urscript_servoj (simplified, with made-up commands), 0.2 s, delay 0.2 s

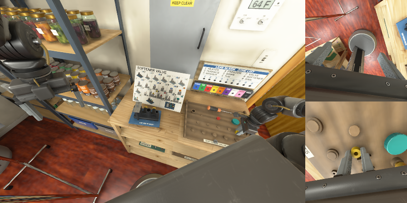R joints 91 101 -126 95 -55 -3 36, 215 -675 867, 0 0 -100, 75 -67 0, 22. L joints 150 13 -139 116 -47 46 -165, 436 196 1232, -10 11 -99, 25 -96 -13, 110. Torso joints 819. Head -20 48. Camera 124 -27 1514, 63 -23 -74, -34 -94 0
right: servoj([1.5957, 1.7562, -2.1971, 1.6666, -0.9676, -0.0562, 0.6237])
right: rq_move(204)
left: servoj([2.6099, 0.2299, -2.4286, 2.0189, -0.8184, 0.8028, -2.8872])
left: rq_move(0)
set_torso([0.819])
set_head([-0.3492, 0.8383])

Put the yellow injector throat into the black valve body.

right: servoj([1.6298, 1.8011, -2.1021, 1.7072, -1.0980, -0.0733, 0.6216])
right: rq_move(217)
left: servoj([2.6149, 0.2303, -2.4284, 2.0174, -0.8200, 0.8086, -2.8896])
set_torso([0.817])
